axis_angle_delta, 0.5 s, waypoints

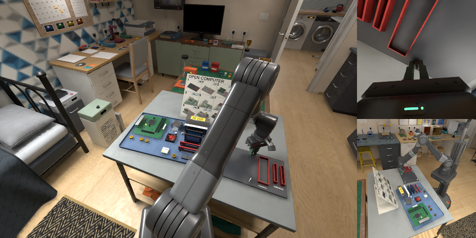R 451 -425 27, 0 0 -100, -21 98 0, 12. Base. Camera -84 -5 744, 76 -2 -65, -3 -100 0

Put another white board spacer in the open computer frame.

position: 0.0 0.0 0.5; rotation: 0.96 -0.21 0.16 0.3; gripper: 2.6
base: 0.0 0.0 0.0
